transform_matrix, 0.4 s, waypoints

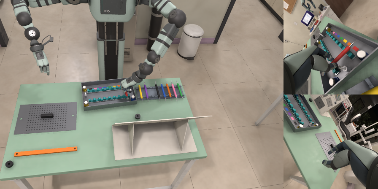R 414 -369 141, 0 0 -100, 94 33 0, 13, tips 12 21 104, 12 58 106, 5 37 62, -8 33 55. L 491 51 43, 0 0 -100, -10 100 0, 1, tips 13 -30 104, 13 -50 105, 6 -37 54, -8 -35 49. Base. Camera 1339 -84 1048, -62 17 -77, 14 98 11
right matrix: -0.335 0.942 0.003 0.414 0.942 0.335 0.004 -0.369 0.003 0.004 -1.000 0.141; gripper: 0.013; thumb: 0.012 0.021 0.104; index: 0.012 0.058 0.106; middle: 0.005 0.037 0.062; ring: -0.008 0.033 0.055
left matrix: -0.995 -0.097 0.002 0.491 -0.097 0.995 -0.004 0.051 -0.002 -0.004 -1.000 0.043; gripper: 0.001; thumb: 0.013 -0.030 0.104; index: 0.013 -0.050 0.105; middle: 0.006 -0.037 0.054; ring: -0.008 -0.035 0.049
base: 0.000 0.000 0.000

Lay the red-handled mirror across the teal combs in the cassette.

right matrix: -0.335 0.942 0.003 0.414 0.942 0.335 0.004 -0.368 0.003 0.004 -1.000 0.141; index: 0.013 0.058 0.106; middle: 0.005 0.037 0.063; ring: -0.008 0.034 0.055
left matrix: -0.994 -0.106 -0.026 0.492 -0.106 0.994 0.000 0.052 0.026 0.003 -1.000 0.033; gripper: 0.000; thumb: 0.014 -0.038 0.102; index: 0.014 -0.041 0.102
